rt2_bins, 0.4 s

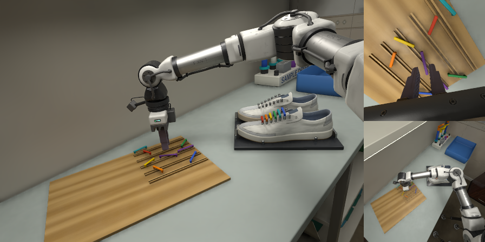R 793 -58 861, 1 0 -100, 72 -69 0, 19. Base. Camera 261 297 1212, 71 -58 -40, -67 -72 -14

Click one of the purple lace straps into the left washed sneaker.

0 128 129 124 128 129 127 210 128 128 128
